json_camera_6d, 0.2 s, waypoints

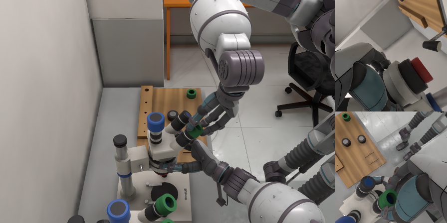R 87 43 946, -65 63 43, 65 17 75, 35, tips 22 29 154, 34 84 155, 9 84 154. L -7 129 1046, -99 -9 -5, -3 70 -71, 81, tips 21 -7 153, 34 -109 155, 9 -109 155. Base. Camera 1893, 0 -71 -70
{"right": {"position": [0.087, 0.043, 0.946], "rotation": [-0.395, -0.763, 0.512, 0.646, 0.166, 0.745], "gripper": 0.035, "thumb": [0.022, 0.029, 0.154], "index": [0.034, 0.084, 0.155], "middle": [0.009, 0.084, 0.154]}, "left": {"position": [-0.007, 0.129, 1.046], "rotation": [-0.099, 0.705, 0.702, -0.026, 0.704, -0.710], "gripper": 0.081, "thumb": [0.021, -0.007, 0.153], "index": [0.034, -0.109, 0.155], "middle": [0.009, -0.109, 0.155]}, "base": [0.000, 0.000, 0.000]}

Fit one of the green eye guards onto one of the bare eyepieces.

{"right": {"position": [0.085, 0.045, 0.947], "rotation": [-0.397, -0.761, 0.514, 0.649, 0.164, 0.743], "gripper": 0.045, "thumb": [0.022, 0.022, 0.154], "index": [0.034, 0.091, 0.155], "middle": [0.009, 0.091, 0.154]}, "left": {"position": [-0.007, 0.129, 1.046], "rotation": [-0.093, 0.707, 0.701, -0.032, 0.701, -0.712], "gripper": 0.067, "thumb": [0.023, -0.034, 0.151], "index": [0.033, -0.096, 0.155], "middle": [0.010, -0.097, 0.154]}, "base": [0.000, 0.000, 0.000]}
